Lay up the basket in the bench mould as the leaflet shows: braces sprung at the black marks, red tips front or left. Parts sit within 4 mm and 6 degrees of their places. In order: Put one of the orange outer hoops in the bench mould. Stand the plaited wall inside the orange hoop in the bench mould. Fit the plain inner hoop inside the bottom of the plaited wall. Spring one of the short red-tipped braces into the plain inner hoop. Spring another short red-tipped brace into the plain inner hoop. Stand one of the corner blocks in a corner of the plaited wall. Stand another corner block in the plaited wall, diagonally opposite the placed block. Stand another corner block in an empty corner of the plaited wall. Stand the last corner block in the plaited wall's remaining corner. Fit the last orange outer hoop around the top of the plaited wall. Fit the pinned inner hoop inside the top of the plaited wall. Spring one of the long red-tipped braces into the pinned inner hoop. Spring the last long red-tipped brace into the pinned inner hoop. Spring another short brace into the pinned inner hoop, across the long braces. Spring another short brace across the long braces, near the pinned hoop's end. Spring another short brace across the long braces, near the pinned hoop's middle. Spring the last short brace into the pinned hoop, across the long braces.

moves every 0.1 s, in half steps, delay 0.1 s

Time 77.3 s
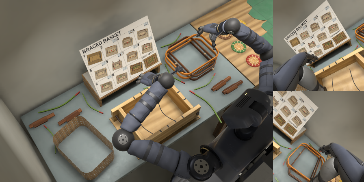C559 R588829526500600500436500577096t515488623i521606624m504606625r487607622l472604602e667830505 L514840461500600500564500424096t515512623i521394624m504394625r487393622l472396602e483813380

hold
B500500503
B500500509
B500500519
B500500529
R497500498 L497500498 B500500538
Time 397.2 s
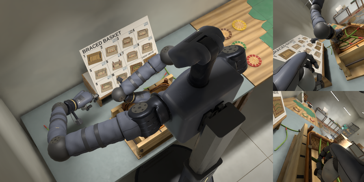C559 R509881462522597506595477523000t517538605i520552608m507545563r490543556l480538554e536808486 L441862448526593526436537432008t517469607i518436608m506457574r490460566l478461560e426783358

Rt500498500i500501500l501500500 L500538458454484491500
Rt500497500i499502499l501500500 L498542454447478491500
Rt500496500i500503499 L494546449442472495500
Rt500494499i499510500m500499503r500499502l500500501 L487546448440468498500
R500498500t500493501i498510500m500499506r500500504l500500503 L483544447441462501500
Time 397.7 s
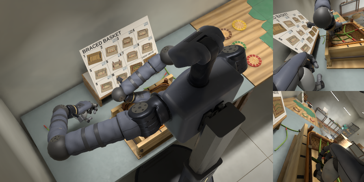C559 R509881462522597506594477523001t517534605i520556608m507545563r490543556l479538554e536808486 L440873434532594487454504411009t517470607i518435608m506457574r490460566l478461560e426783359

R500496500t500497501i498507500r500499505 L479542450443458505500
R500484500m500500506r500499503 L475540452445454509500e493486515
R502470501i499500500m499500506r500497504l500500501e494476517 L473538456449452514500e492484516
R502452501r500498504l500501501e490458524 L467536461454450518500
R501440503500504500500r500499504e489450529 L464534464457446521500
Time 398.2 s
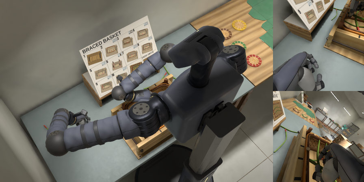C559 R509876463522597506595477523009t517530606i518564608m506544572r490540562l479538558e535806488 L434884420539582457494456410009t517470607i518435608m506457574r490460566l478461560e425780362

R505440508500520500500m500500501l500501501e504462535 L460532466464444525500
R511446516498540499500r500500502l500500501e521474546 L456530468468444530500
R519454530499552497500 L451528472473442533500e500502504
R524462541499554497500 L449526476477442533500e502510501
R528468546499554497500e557484560 L447522479484440537500e501508498
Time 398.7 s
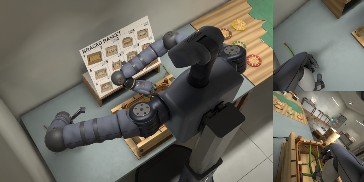C559 R512862467523597499597477494009t517530606i518564608m506543574r490540566l478539559e539796499 L422892411543578454548437439009t517470607i518435608m506457574r490460566l478461560e424779365

R529468544499554497500e562482559 L442518483489440540500
R531468545499554497500e571484557 L438514486496442542500
R531470545498554499500 L436510489502444543500
R531472545498554499500 L437506492509446543500
R531470545498554499500 L437500496515448544500
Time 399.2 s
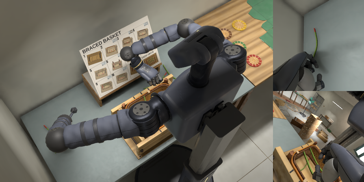C559 R520853478521597487582475448009t517530606i518564608m506543574r490540566l478539559e556792515 L405896407532590471590461480009t517470607i518435608m506457574r490460566l478461560e424781366

R531470545498554499500 L439496500519452542500
R533470546498554499500e588482533 L442492502523456540500
R533472546498552499500e589482526 L450488505523464535500
R531472545498552499500e591482520 L461488507520472529500
R532472543498554499500e592482514 L479494504511484516500
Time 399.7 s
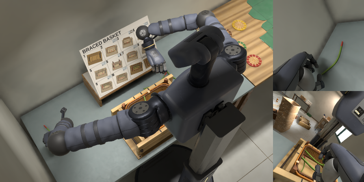C559 R528845490512597477547474416009t517530606i518564608m506543574r490540566l478539559e580789524 L389895409505600497599496514009t517470607i518435608m506457574r490460566l478461560e425784364

R533470546498554499500e594482508
R533472546497554501500e592482502 L500500500
R534472544497554501500 L500500500502500501500
R534470544498554499500
R532470543498552499500 L501500498500500500500
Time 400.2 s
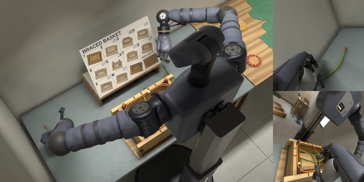C559 R536837502500596473500473404009t517530606i518564608m506543574r490540566l478539559e605784526 L387894409500600500598500519009t517470607i518435608m506457574r490460566l478461560e425785364

R532472543497552501500
R532472543499554502500
R533472541499554502500
R533472541497554501500e574470470
R533472541497554501500
